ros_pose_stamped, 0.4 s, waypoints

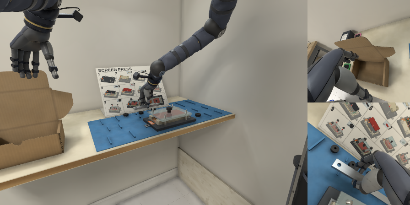R 468 -380 68, 1 0 -100, 83 -55 1, 19, tips 15 30 124, 24 64 126, 6 64 125, -10 41 57, -21 40 52. L 595 30 267, 0 0 -100, -100 0 0, 96, tips 15 12 123, 21 -106 124, 4 -106 125, -13 -107 122, -28 -104 102. Camera 82 308 301, 43 -86 -27, -90 -44 -3
right_pose: {position: {x: 0.4684, y: -0.3796, z: 0.0679}, orientation: {x: 0.882, y: 0.472, z: 0.001, w: 0.003}}
right_gripper: {position: 0.0186}
right_thumb: {thumb_x: 0.0154, thumb_y: 0.0301, thumb_z: 0.1241}
right_index: {index_x: 0.0245, index_y: 0.0637, index_z: 0.1256}
right_middle: {middle_x: 0.0061, middle_y: 0.0638, middle_z: 0.1252}
right_ring: {ring_x: -0.0095, ring_y: 0.0407, ring_z: 0.0573}
right_little: {little_x: -0.0211, little_y: 0.0398, little_z: 0.0520}
left_pose: {position: {x: 0.5951, y: 0.0303, z: 0.2668}, orientation: {x: 0.707, y: -0.707, z: -0.001, w: 0.000}}
left_gripper: {position: 0.0960}
left_thumb: {thumb_x: 0.0150, thumb_y: 0.0120, thumb_z: 0.1231}
left_index: {index_x: 0.0211, index_y: -0.1056, index_z: 0.1242}
left_middle: {middle_x: 0.0040, middle_y: -0.1062, middle_z: 0.1253}
left_ring: {ring_x: -0.0126, ring_y: -0.1069, ring_z: 0.1215}
left_little: {little_x: -0.0281, little_y: -0.1044, little_z: 0.1022}

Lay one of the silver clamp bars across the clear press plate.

right_pose: {position: {x: 0.4422, y: -0.3646, z: 0.1028}, orientation: {x: 0.777, y: 0.629, z: 0.000, w: 0.001}}
right_gripper: {position: 0.0041}
right_thumb: {thumb_x: 0.0171, thumb_y: 0.0512, thumb_z: 0.1175}
right_index: {index_x: 0.0227, index_y: 0.0530, index_z: 0.1225}
right_middle: {middle_x: 0.0059, middle_y: 0.0538, middle_z: 0.1212}
right_ring: {ring_x: -0.0105, ring_y: 0.0416, ring_z: 0.0566}
right_little: {little_x: -0.0213, little_y: 0.0411, little_z: 0.0509}
left_pose: {position: {x: 0.5947, y: 0.0302, z: 0.2671}, orientation: {x: 0.708, y: -0.707, z: 0.000, w: 0.000}}
